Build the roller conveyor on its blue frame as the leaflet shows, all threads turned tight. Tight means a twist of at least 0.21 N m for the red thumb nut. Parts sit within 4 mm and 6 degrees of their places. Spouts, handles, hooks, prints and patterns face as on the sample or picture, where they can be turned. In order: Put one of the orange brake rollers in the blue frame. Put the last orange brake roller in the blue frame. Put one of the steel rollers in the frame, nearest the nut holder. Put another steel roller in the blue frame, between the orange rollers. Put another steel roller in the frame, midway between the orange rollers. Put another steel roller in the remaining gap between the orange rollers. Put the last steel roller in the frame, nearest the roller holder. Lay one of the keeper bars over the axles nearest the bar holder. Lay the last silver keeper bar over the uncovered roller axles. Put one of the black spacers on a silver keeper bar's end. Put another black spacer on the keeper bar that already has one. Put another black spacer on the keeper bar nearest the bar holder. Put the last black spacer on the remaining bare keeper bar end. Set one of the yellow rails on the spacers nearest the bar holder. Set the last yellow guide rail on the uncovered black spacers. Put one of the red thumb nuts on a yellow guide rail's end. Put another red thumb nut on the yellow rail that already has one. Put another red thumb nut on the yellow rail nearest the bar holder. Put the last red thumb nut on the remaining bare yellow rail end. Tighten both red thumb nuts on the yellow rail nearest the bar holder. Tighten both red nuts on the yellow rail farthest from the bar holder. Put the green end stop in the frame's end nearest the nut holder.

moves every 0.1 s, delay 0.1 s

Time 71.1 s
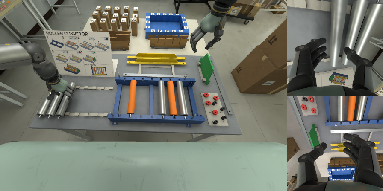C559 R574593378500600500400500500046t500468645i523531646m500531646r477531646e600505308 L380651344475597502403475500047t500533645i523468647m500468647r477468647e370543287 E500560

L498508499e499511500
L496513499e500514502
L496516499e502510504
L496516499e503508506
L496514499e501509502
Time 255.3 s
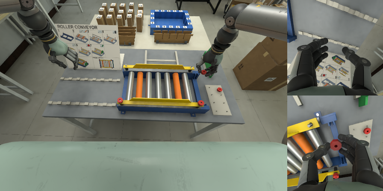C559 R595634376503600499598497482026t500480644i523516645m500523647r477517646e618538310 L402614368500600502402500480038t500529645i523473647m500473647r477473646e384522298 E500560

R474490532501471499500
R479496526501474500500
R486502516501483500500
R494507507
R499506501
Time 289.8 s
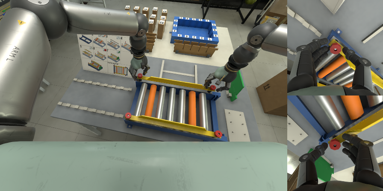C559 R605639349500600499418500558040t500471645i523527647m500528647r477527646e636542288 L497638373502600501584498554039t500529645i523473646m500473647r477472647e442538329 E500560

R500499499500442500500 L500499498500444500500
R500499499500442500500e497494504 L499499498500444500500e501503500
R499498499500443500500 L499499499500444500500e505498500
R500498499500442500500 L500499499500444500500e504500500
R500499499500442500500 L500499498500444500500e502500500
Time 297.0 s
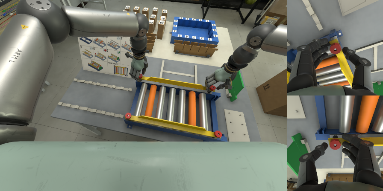C559 R606639348500600499400500504039t500471645i523527646m500527647r477527647e636540288 L497639372502600501554499584039t500529645i523473646m500473646r477473646e441541329 E500560

R499498499500442500500 L499499499500444500500e502501500
R499498499500442500500 L499499499500443500500e504499500
R500499499500442500500 L499500498500443500500
R500499500500441500500 L500499499500442500500e503501500
R499499500500442500500 L499500498499442500500e505499500
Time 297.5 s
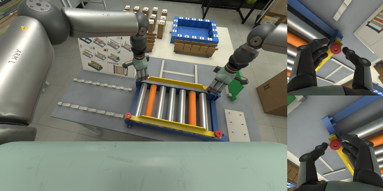C559 R606639349500600499451499413039t500471645i523527646m500527647r477527647e635537289 L497638372501600501451500587039t500529645i523473646m500473646r477473646e441542330 E500560

R499498499500441500500e498500504 L500498499500442500500e505500500
R499498500500441500500 L500499499500443500500e503499500
R499500499500442500500e499504503 L499500499500443500500e504501500
R498499499500441500500 L499499499500442500500e502502500
R498499499500441500500 L499499499500442500500e503500500
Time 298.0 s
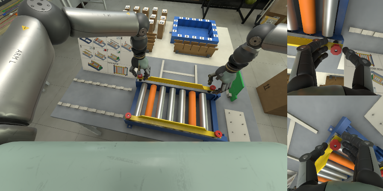C559 R606639349500600499556499417039t500471645i523527646m500527647r477527647e635536289 L498638372501600501400501497039t500529645i523473646m500473646r477473646e441541329 E500560

R498498499500442500500r500499500e498501503 L499499499500443500500t500499500e503503501
R499498499500442500500t500504500i500497501m500496500r500496500 L499498500500442500500t500496500i500503500m500503500r500503500e502504501
R499500498499443500500t500505500i500496501m500495500r500495500e498499503 L499500499500444500500t500495500i500504500m500504500r500504500e502503501
R498499499500453500500t500505500i500496500m500495500r500495500 L499500499500455500500t500495500i500504500m500504500r500504500
R499499499500471500500t500505500i500494500m500495500r500495500 L499499499500472500500t500495500i500504500m500504500r500504500
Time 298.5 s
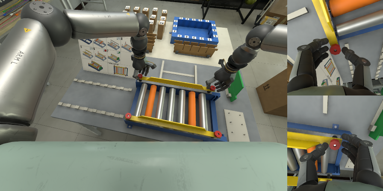C559 R605639349500600499599500513034t500473645i523525647m500525647r477524647e634536290 L498639373501600501456501410034t500526645i523475646m500475646r477475646e441542330 E500560

R500498499500499500500t500505500m500495500r500496500 L499498499500499500500t500495500i500504500m500504500r500504500
R500499499500528500500t500503499i500498499m500499499r500498499 L499499498500528500500i500504500m500504500r500504500e504491499
R500499499500547500500t500509497i500497499m500496499r500496499 L499499498500546500500t500493497i500502499m500503499r500502499
R500499499500553500500t500514495i500495498m500493498r500494498e500503501 L499499498500553500500t500486495i500504499m500507498r500504499
R500499499500556499500t500513495r500495498 L499500499500556499500t500486494i500504498r500504498
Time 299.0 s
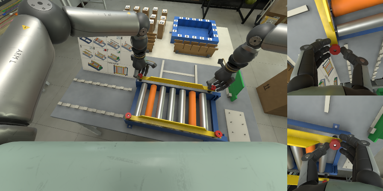C559 R606639349500600499600500498027t500477645i523519646m500521646r477519646e635537289 L498638372501600501443501418027t500522645i523481646m500478647r477480646e442540329 E500560

R500499499500557499500t500513496i500496499m500492498r500496499 L499499499500557499500t500487496i500504499m500509498r500505499
R501499499501559499500t500511497 L499499499500558500500t500488496
R501499498501558500500t500509497r500499500e501503499 L500499499500558500500t500489497r500501500
R500499498500559500500t500508498i500500501r500501501 L500499499500559500500t500491497
R500499498500559500500t500507498i500501501m500493499 L500499499500559499500i500499501m500509498r500499501e510484496
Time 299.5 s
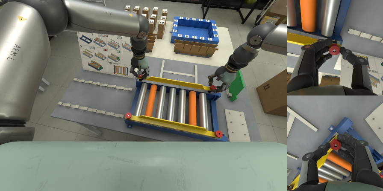C559 R606639349500600499546499411025t500479644i523514645m500522647r477513645e636540288 L497638372501600500401501511025t500520644i523485645m500477647r477486645e445533328 E500560

R500499497500558499500t500506498i500502500m500494498r500502500 L500499499500558499500t500492498m500507498r500498501
R499499497500558499500t500505498i500502500r500502500 L500499498500558500500t500493498i500498501
R499499497500558500500t500504499m500495499 L500500498500558500500t500494498r500498500
R499499498501557500500m500494499e500502500 L499500498500557500500t500494498m500506498
R499499498501556499500t500506498m500493498 L499499497500556500500t500495498i500499500e506496498
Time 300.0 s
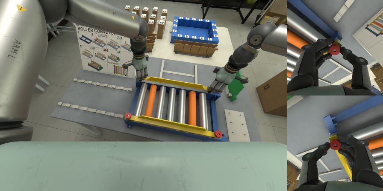C559 R606639348500600499441499420026t500478645i523516645m500522647r477515645e637543287 L497639372501600501465500594025t500521645i523483646m500478647r477484646e450525326 E500560

R498499498500555499500 L499499497500556500500e501502501
R498499498500556500500m500492498r500499500e498501503 L499500498499556499500t500492498e500504502
R498499498500555500500i500499500 L499500498499555499500t500490497i500501500m500506499r500501500e501504501
R498499499500555500500t500506498e498501503 L499500497500555500500t500489497e502503501
R498499499501555500500 L499500497500555500500t500490497e503501500
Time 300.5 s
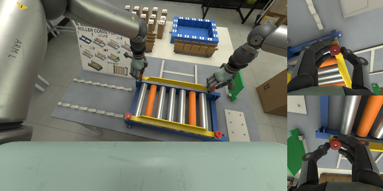C559 R605639348500600499401500512026t500479645i523516645m500522647r477515645e637543287 L497638373502600501565498576026t500522645i523483646m500478646r477483645e451523325 E500560

R498499499501556499500 L499500497500556500500e501504501
R498499499500556499500e497498504 L498500497500556500500t500491497e500505502
R498499500500555500500 L498500497499555500500t500492497i500499500r500499500e501504501
R499499500500555500500i500501500r500501500e498500503 L497500497499555500500m500505498e502503501
R499499500500556500500m500493498 L497500497500555500500t500493498
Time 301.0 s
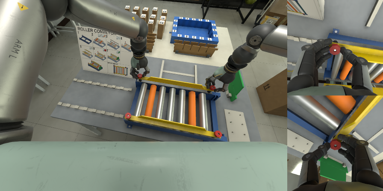C559 R605639348500600499461501592026t500478645i523515645m500522647r477515645e636543288 L498639373502600501598499481026t500522645i523483646m500478647r477483645e451524325 E500560

R499499500500557499500 L497500498500556500500
R499499500501556499500t500505499m500495499 L496500498500555501500m500504499
R499499500501542499500t500502500m500498500e499501502 L496500499500542500500t500498499m500502500
R499499500500524500500t500500499m500501500 L496499499500524500500t500501500m500500501
R499499500500511500500t500499500 L496500500500511500500i500499500m500499500r500499500
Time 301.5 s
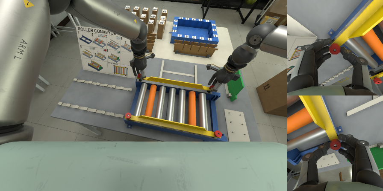C559 R605639349500600499554500584026t500478645i523516645m500522647r477516645e636545288 L498639373502600501540500408026t500522645i523483646m500478646r477483645e455519324 E500560

Ri500501500m500501500r500501500 L498500500t500501500
Rt500499500i500502500m500501500r500502500 Li500498500m500498500r500498500
R499499499500500500500t500498500i500504500m500503500r500504500 Lt500502500i500497500m500497500r500497500
Rt500494500i500508501m500506500r500509501 Lt500506500i500493501m500494500r500493501
Rt500493500i500508501m500504500r500509501 Li500493501m500496500r500493501
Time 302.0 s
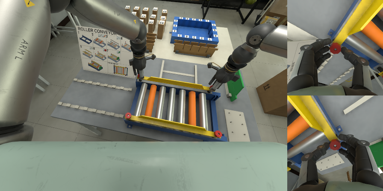C559 R605639349500600499562500578031t500475645i523518645m500524647r477517645e636545288 L498639373501600501530500405031t500525645i523481646m500476647r477481645e456519323 E500560

Rt500496500i500506501r500507501 Li500494501m500498500r500494501
Rt500499500 Lt500501499
R499499498500487500500i500502501 L499499498500487500500i500498500
R499499498500467500500i500502500r500501500 L500499498500467500500e486517508
R499499499500453500500r500501500 L501499499500452500500e477529512
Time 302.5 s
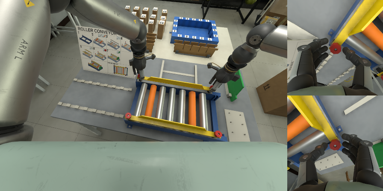C559 R605639349500600499556501583040t500470645i523526647m500527647r477526646e636545288 L497639373501600501538500407039t500529645i523473647m500472647r477473647e456519323 E500560

R499499499500447500500 L499500499500446500500e477533512
R499498499500445500500 L499500498500444500500
R499498498500443500500 L500499498500443500500
R500499497500443500500e498494502 L500499498500443500500
R500499498500444500500 L500499498500443500500
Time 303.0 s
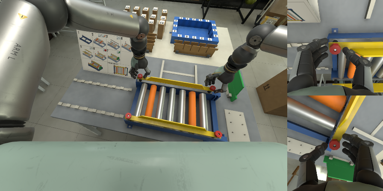C559 R605639349500600499461501592040t500470645i523528647m500527647r477527646e637544288 L498639372502600500599498483039t500529644i523473647m500472647r477473647e445532328 E500560

R499498499500444500500 L499499498500443501500
R500499499499444500500 L499499499500443501500e500512502
R500499499499444500500 L500499499500443500500
R500499499500444500500e496494505 L501499499500443500500
R499499499500444500500 L499500498500443500500e500510501
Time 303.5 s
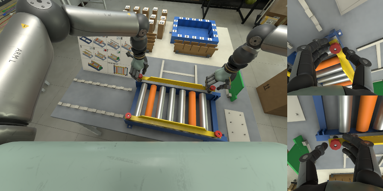C559 R606639348500600499401500510040t500470645i523528647m500527647r477527646e636541288 L497639372501600501560499580039t500529644i523473647m500472647r477473647e442540329 E500560

R499498500500443500500 L499499498500442500500e501504500
R499499499500443500500 L499499498500442500500e502501500
R500499499500443500500 L500499498500442500500e502501500
R500498500500444501500e497494504 L500499499500443500500e504501500
R500499499500443500500 L499499499500443500500e503501500
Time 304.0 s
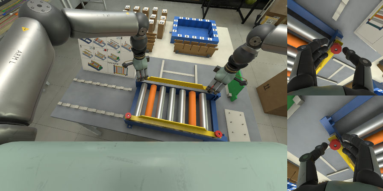C559 R606639349500600499444500417040t500470645i523528647m500527647r477527646e635538289 L498638372502600501456500590039t500529644i523473647m500472647r477473647e441542329 E500560

R499499500500442500500 L499499499500442500500e503499500
R498499499500444500500e498502504 L499500498500442500500e504502500
R498498500500444500500 L500499499500443500500e503504501
R499500499500444500500e498501503 L500500499500443500500e504502501
R499498500500443500500 L499499500500441500500e504500500
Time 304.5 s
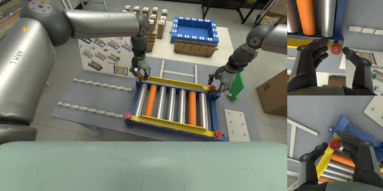C559 R606640349500600499546499411040t500470645i523528647m500527647r477527646e635537289 L498639372501600501400501503039t500529644i523473647m500472647r477473647e441543330 E500560

R499499498500444500500e499501502 L498499499500443500500e503501499
R498498499500443500500 L499498499500442500500e503499500
R499499498499443500500t500501500m500499500 L499499499500442500500m500501500
R498498499500455500500t500504500i500496500m500496500r500497500 L499499499500454499500t500497501i500504500m500504500r500504500e500504500
R499499499500472500500t500508500i500493500m500492500r500493500 L498500499500471500500t500494501i500507500m500508500r500507500e502499500
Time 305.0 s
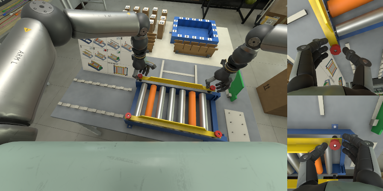C559 R605639349500600499600500498039t500471645i523528647m500527647r477527646e634535290 L498639372501600501452501412039t500529644i523473647m500472647r477473647e442543330 E500560

R499499499500487500500t500510500i500490500m500490500r500490500 L499498499500487500500t500491500i500510500m500510500r500510500
R499499499500495500500t500512500i500489500m500489500r500489500 L500499498500495500500t500489500i500511500m500511500r500511500e504498500
Rt500501499i500500499m500499499r500501500 Lt500492500i500505500m500501500r500505500
Rt500508497i500499499m500494498r500499499 Lt500501500i500505500r500505500
R500500499t500516493i500496498m500489496r500496498 Lt500491496i500503498m500508497r500503498
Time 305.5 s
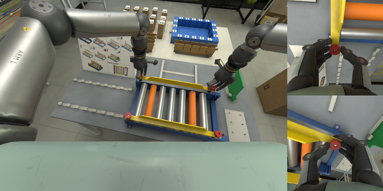C559 R605639349500600499597500526026t500478646i523517646m500521648r477517647e634534290 L498638372501600501479501402026t500522646i523484647m500479648r477485647e442542330 E500560

R500499499500515500500t500522490i500492497m500486495r500491496 L499500500500515500500t500483493i500507497m500514496r500507497
R501499499500538500500r500493497 L499500499500536500500t500477490i500509496m500516495r500509496
R501499499501552500500t500521491i500494498m500483494r500494498 L499500499500549500500r500507497e507489499
R502499499501555499500m500482494 L499499500500553499500m500517495
R502499498500556500500i500498500 L499499500500554499500r500506498e508487498
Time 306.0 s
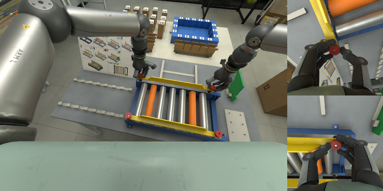C559 R605640349500600499598500479024t500481644i523511643m500522647r477511643e635537290 L498639372501600500438501422024t500520644i523493643m500479647r477489645e443539329 E500560

R501499498500557500500r500499500 L499499500501555500500
R501499498500556500500e500504501 L500499500501554500500m500518494e511486497
R501499497500557500500 L500499500500554500500
R500499497500556500500 L501499500500554499500
R500499496500557500500 L501499499500554499500e505500500
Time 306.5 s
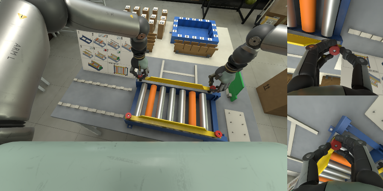C559 R606639349500600499531499405024t500481644i523509643m500522647r477510643e636539289 L497639372501600501401501511023t500520644i523495643m500479647r477489645e446531328 E500560

R499499496500556500500 L501499499500554500500e503502500
R498499497500556500500 L502499499500555500500e504502500
R498499497500557500500 L502499498500554499500e503503501
R498499497500557499500 L502500497500554499500e502504501
R497499497500556499500 L502500497500554499500e504501500
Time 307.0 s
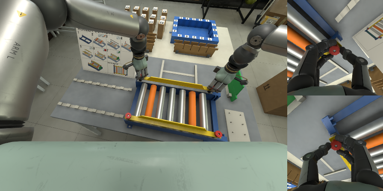C559 R606640349500600499432499427024t500481644i523509643m500522647r477510643e636542288 L497639372501600500457500590023t500520644i523495643m500479647r477490645e446530327 E500560

R497499498501557500500 L502499497500556500500e504502500
R497499498501556500500 L502500496500555500500e503504501
R496498499501555500500t500519493m500480494r500499500 L502500496500554499500e502504501
R496499500500549499500e497495505 L501500496499555499500r500504499e503501500
R497499500500538499500e496493506 L500500495500555500500e504501500
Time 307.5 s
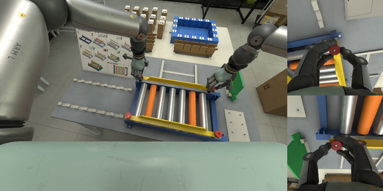C559 R606640348500600499402500521024t500481644i523509643m500523647r477510643e637545287 L497639373501600501553498585023t500520644i523495643m500479647r477490645e446530327 E500560

R497498500501530500500 L500500496500547500500e504500500
R497499500501528500500 L499500496499537500500e503504501
R497499501500528500500 L499500496500530500500t500479491m500519493r500501499e501504501
R497499501500528500500 L498500497500528500500e501501500
R497499501501523499500 L497500497500523500500
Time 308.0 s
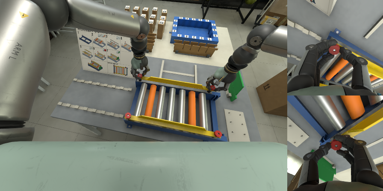C559 R605640348500600499432501573024t500482645i523509643m500523647r477510643e636543288 L498639373501600501598499522024t500519644i523495643m500478647r477492644e446530328 E500560

R498499502501516499500 L497500497500516500500e500504501
R498499502500512500500 L497500497499511500500
R498499502500511500500 L497500498499510500500t500480491r500503498
R499499499500497500500 L499500499501498500500
L498499499501494500500
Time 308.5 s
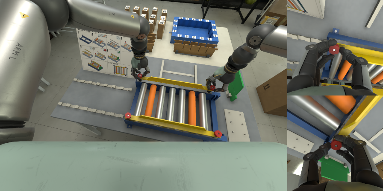C559 R605640348500600499456501590024t500481645i523509643m500523647r477509643e636544288 L498639373501600501600499494025t500519644i523495643m500477647r477492644e447530328 E500560

hold
hold
R498499500
R498499500500505499500 L498499499500505500500
R498499500500515499500 L498499500500514500500
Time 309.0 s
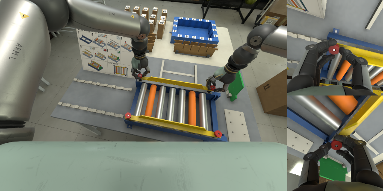C559 R605640348500600499451501587024t500482645i523509643m500523648r477509643e636544288 L498639373501600501600499499024t500519644i523495643m500477647r477494643e447531328 E500560

R498499501501524500500e498499503 L498499500500522500500e502501500
R498499501501527500500e497495504 L497499500500525500500t500481492m500523492r500500501
R498499501500525500500t500517493m500479493 L497500499500523500500
R499499501500518500500 L497499499500516500500
R499499501500513499500 L497499500500511500500
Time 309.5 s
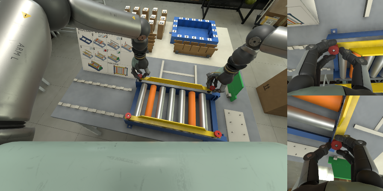C559 R605640348500600499488501599024t500482645i523509643m500524648r477509643e636544288 L498639373501600501593500463025t500519644i523495643m500476647r477496642e448530328 E500560

R499499501500511499500 L497499500500509500500e498503500
R499499501500511500500e498499503 L497499500500509500500
R499499501501511500500 L497499500500509500500e498505501
R499499501501511500500 L497499501501509500500
R499499501500511500500 L497499501501508499500
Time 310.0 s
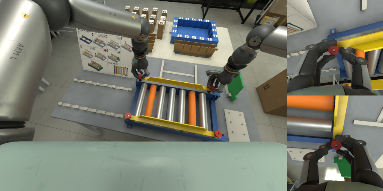C559 R605640348500600499506501600025t500482645i523509643m500524648r477509643e636543288 L498639373501600501586500449024t500518644i523495643m500477647r477495643e448530328 E500560

R499499499500499500500 L499499499500499500500
hold
hold
hold
hold
Rt500515494i500499500m500483495 L498499499500511500500
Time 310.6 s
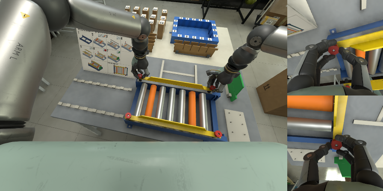C559 R605640348500600499506501600025t500482645i523509643m500524648r477509643e637544288 L498639373501600501586500448023t500518644i523495643m500477647r477495643e447530328 E500560

Rt500506498m500492498 L498499499500522500500
Rt500499500i500501500m500500501 L498499500500525500500m500524491
Rm500501500r500501500 L499499501500524499500
Rt500499500r500502500 L499499501500519499500
R499499499500500500500i500502500m500500499 L499499499500498500500
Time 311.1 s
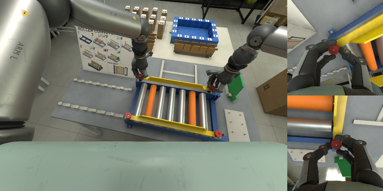C559 R605640348500600499506501600028t500480645i523509643m500526649r477509643e637544288 L498639372501600501564500424024t500518644i523495643m500476647r477497642e449528327 E500560

Rt500498499i500503500m500502499r500503500
Rt500494499i500509501m500505499r500509501 L499500500
Rt500489499i500513502m500506499r500513502
Rt500492500i500513502m500503499r500512502
Rt500496501i500509502m500499500r500509502
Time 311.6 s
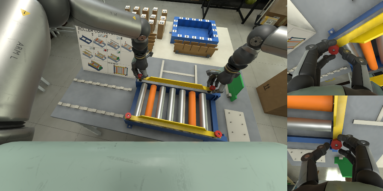C559 R605640348500600499506501600038t500475644i523517644m500530647r477518644e637544288 L498639372501600501566500425024t500518644i523495643m500476647r477496643e449528327 E500560

Ri500505502m500497500 Lt500485494m500521494
R499496500i500503501m500497500r500503501 Lt500493498m500509498r500499500
R499491500 Lt500501500m500500501r500499500
R499484499 Li500499500m500499500
R499479498m500499500e499487499 Li500498500r500498500
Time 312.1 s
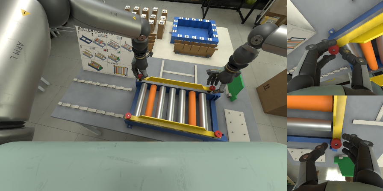C559 R605638348500600499506501600040t500471645i523527647m500528647r477527646e637543287 L498639372501600501566500425026t500519644i523495643m500475648r477496642e449528327 E500560

R498481499e497483501 L499499499t500500499m500499499
R499486500e497488502 L499498499t500502499i500497500m500498499r500495501
R499493499 Lt500506500i500491501m500495499r500488502
L500497500t500511501i500483503m500494500r500477504
L500493499t500509501i500484504m500497500r500475504
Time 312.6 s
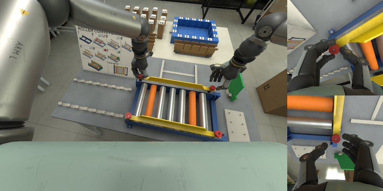C559 R605630348500600499506501600039t500471645i523527647m500528647r477527646e637538286 L498639372501600501566500425032t500522644i523491643m500472647r477492643e449528327 E500560

L499488498t500505501i500488503m500500499r500486503
L499480498t500501500m500502499r500496501
L499472498i500497500m500503500r500501500
L499474498i500498500
L499482499r500501500
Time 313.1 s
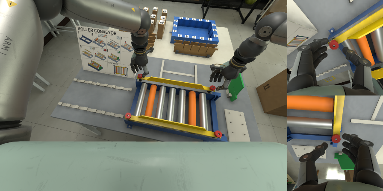C559 R605630348500600499506501600039t500471645i523527647m500528647r477527646e637538286 L499630372501600501566500425041t500529645i523474647m500471646r477471647e448522325 E500560

L499491499m500501500
L499497499
hold
hold
hold
B499497501
